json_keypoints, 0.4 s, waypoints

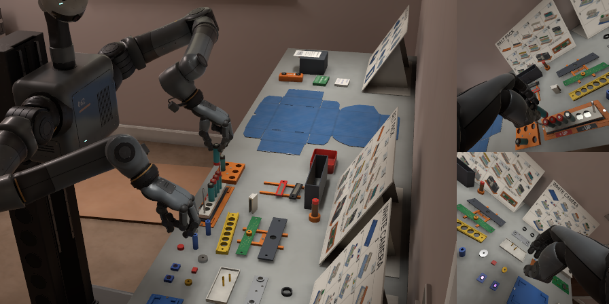R 515 -339 1011, 1 0 -100, 100 5 1, 24, tips 17 27 123, 25 67 125, 6 67 124, -13 40 67. L 470 47 1018, 0 0 -100, -97 -25 0, 10, tips 16 -32 124, 25 -59 125, 6 -58 124, -13 -42 57. Base. Camera 984 -1344 1789, -29 83 -47, 95 31 -3
{"right": {"points": [514.2, -338.7, 1130.9, 492.9, -339.8, 1010.7, 537.0, -337.7, 1011.0], "thumb": [16.7, 26.6, 123.3], "index": [25.4, 67.3, 124.7], "middle": [5.6, 67.1, 124.4], "ring": [-13.1, 40.1, 66.6]}, "left": {"points": [470.4, 47.2, 1138.2, 456.2, 43.8, 1018.2, 484.7, 51.1, 1018.2], "thumb": [16.1, -32.3, 123.6], "index": [24.6, -58.9, 125.0], "middle": [5.6, -57.7, 124.0], "ring": [-13.5, -42.0, 56.8]}, "base": [0.0, 0.0, 0.000]}

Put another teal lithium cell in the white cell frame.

{"right": {"points": [514.3, -338.6, 1131.8, 492.8, -339.6, 1011.7, 537.3, -337.5, 1011.9], "thumb": [16.8, 26.6, 123.3], "index": [25.2, 67.2, 124.7], "middle": [5.6, 66.7, 124.3], "ring": [-13.2, 40.0, 66.7]}, "left": {"points": [467.4, -14.5, 1125.5, 458.0, -15.7, 1005.5, 478.0, -14.5, 1005.6], "thumb": [18.9, -48.8, 118.5], "index": [23.6, -49.7, 121.7], "middle": [5.6, -51.8, 121.2], "ring": [-13.3, -41.3, 56.9]}, "base": [0.2, 0.0, 0.000]}
